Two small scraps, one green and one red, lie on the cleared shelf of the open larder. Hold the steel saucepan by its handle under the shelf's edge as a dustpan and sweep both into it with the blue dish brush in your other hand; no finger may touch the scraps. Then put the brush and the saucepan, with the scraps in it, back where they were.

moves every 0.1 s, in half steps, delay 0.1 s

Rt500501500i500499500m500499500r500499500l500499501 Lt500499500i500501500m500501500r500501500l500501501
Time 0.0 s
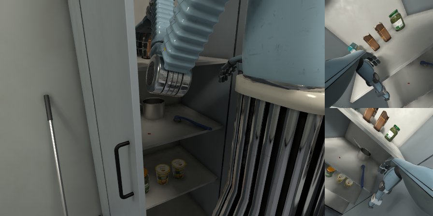C520 R577545464500600500456500590108t516523626i525655627m507655627r489656622l472656603e646524381 L486513457500600500544500410108t516477626i525345627m507345627r489344622l472344603e501520370

R496506495502502499500t500508502i500488500m500488500r500488500l501493503 L508492506t500492502i500512500m500512500r500512500l500508503e494496505
R491518489502506496500t500510502i500488500l500491503 L518482516503498500500t500490502i500512500l500509503e483486514
R487534482505514493500t500510500i500488500m500488500r500488500l500488501 L532468528505496503500t500490500i500512500m500512500r500512500l500512501e471476527
R484550477508520491500t500512500i500488500m500488500r500488500l500489499 L545456541507494505500t500489499i500512500m500512500r500512500l500511499e478468545
R489560483510520494500t500510500i500488500m500488500r500488500l500489499 L554450546509494505500t500489500i500512500m500512500r500512500l500511499e485462557
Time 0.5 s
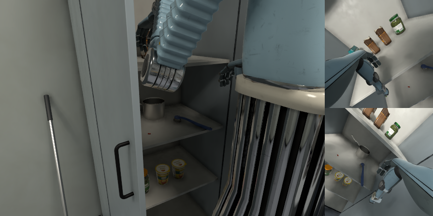C520 R575551461504600502463499593091t516534628i525641627m506641627r489642622l473643607e641526376 L491508462498600503546503411091t516466628i525359627m506359627r489358622l473358607e498517373

R500560500512516498500t500508499i500488500m500488500r500488500l500489500e484500459 L563448547511496504500i500511500m500511500r500511500l500509499e496462558
R509552511510510502500t500506499i500489500m500489500r500489500l500490500e503496482 L569448544514498507500t500493499i500505500m500505500r500505500l500505500e497460555
R509534516505502506500t500504499i500495500m500495500r500495500l500495500 L574448542515502508500t500493500i500503500m500504500r500503500l500503500e501462551
R506518513502498506500t500510500i500497500m500496500r500497500l500497500 L577454532518506509500t500499500i500502500m500501500l500501500e498466541
Rt500511500 L582460520522510510500t500495501i500506500m500504500e500474528
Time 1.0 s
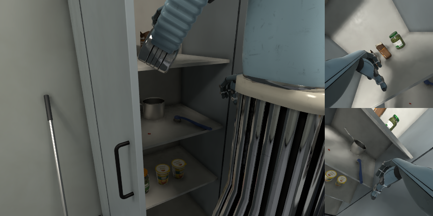C520 R575564463504599510472492596064t516544628i525625627m506625627r489625622l473628606e637527367 L509494474492599514547517413066t516454628i525372627m506372627r489371622l473369606e496507389

Rt500501500i500497500m500498500 L585464507526512512500t500496500i500501500m500501500r500501500e511490517
R499498498t500504501i500494500m500497500r500499500 L587468498527514514500i500499500e521502509
Rt500502500i500499500m500499500 L586468493527514514500t500497499m500499500e524506506
Rt500507500i500498500m500498500 L586466493527512514500t500498500i500502500m500501500e523502509
Rt500499499i500503500m500501500 L583464493527510514500t500499500i500499500m500499500e527496517
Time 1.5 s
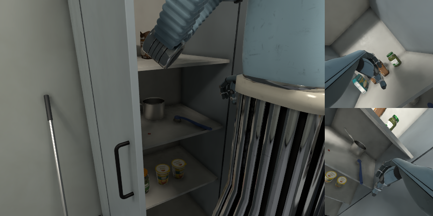C520 R575564463503599510472491596052t516553628i525621627m506622627r489624622l473627606e637527368 L532484477482590539534543416060t516449628i525373627m506373627r489372622l473369606e500504394

Rt500501500 L580460496527508514500i500499500e531492521
Rm500502500 L566464497522504510500m500499500e529490522
Rt500501500 L547474500515502508500
L527486501508502504500
hold
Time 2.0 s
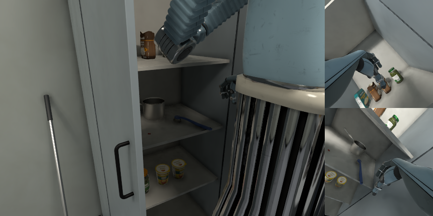C520 R575564463503599510472491596052t516555628i525623627m506623627r489624622l473627606e637526368 L549474477475578557524563426060t516449628i525373627m506373627r489372622l473369606e508502399

L499498498
L497500500500500500500
hold
R500502500 L500502500
R500506500e494508492 L499506498e498506501
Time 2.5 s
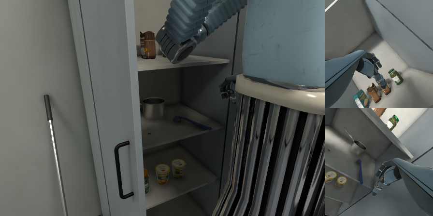C520 R575564463503599510472491596052t516555628i525623627m506623627r489624622l473627606e637526368 L550474477475578558524563426060t516449628i525373627m506373627r489372622l473369606e508501400

R499512498e489516491 L499512498e498514501
R499520498e489522491 L499518498e500520500
R500526500e491528492 L500524500e500526500
R500532500e492534494 L500532500e500534500
R500538500e492538494 L500538500e500538500
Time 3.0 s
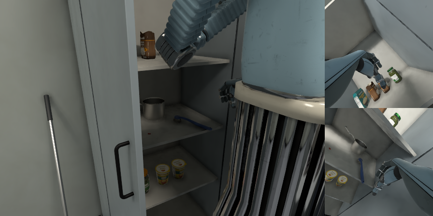C520 R575570463503599510472491596052t516555628i525623627m506623627r489624622l473627606e635531366 L550479477475578558524563426060t516449628i525373627m506373627r489372622l473369606e508506400

R500542500e492540491 L500542500e499542498
R499548498e492540491 L500548500e499544496
R500546497e494540492 L500546500e497544497
R502542499e495540494 L500542500e499542498
R500540500e493540495 L500542500e499542498
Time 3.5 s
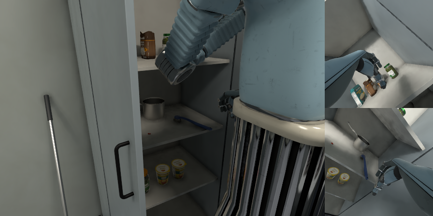C520 R575582463503599510472491596052t516555628i525623627m506623627r489624622l473627606e633542364 L549492477475578558524563426060t516449628i525373627m506373627r489372622l473369606e508517399

R500540500e493540495 L500542500e499540498
R500538500e497540497 L499536498e498538501
R500538500e497540497 L500536497e500538503
R500540500e495540497 L502540499e500542500
R499538498e495540497 L500540500e500542500
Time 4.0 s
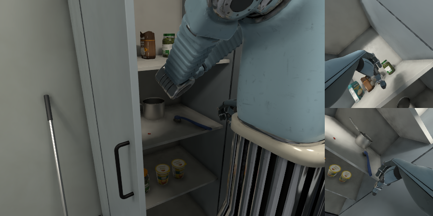C520 R575593463503599510472491596052t516555628i525623627m506623627r489624622l473627606e632553363 L550503477475578558524563426060t516449628i525373627m506373627r489372622l473369606e508528399

R499540498e497540497 L500540500e500542500
R500540500e497540497 L500538500e498540501
R500538500e496540498 L500538500e500540503
R500540500e495540497 L500542500e498542501
R500542500e497540497 L500542500e500542500
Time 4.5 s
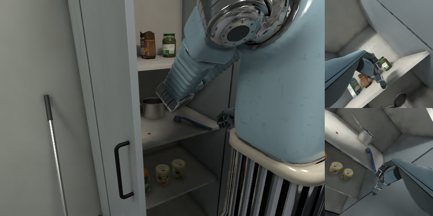C520 R575604463503599510472491596052t516555628i525623627m506623627r489624622l473627606e631564362 L550514477475578558524563426060t516449628i525373627m506373627r489372622l473369606e508539399

R500540500e497540497 L499540498e500542500
R500538500e497540497 L500538500e500540503
R500538500e497540497 L500538500e500540503
R500538500e497540497 L500538500e500542503
R500542500e496540495 L499542498e500544500
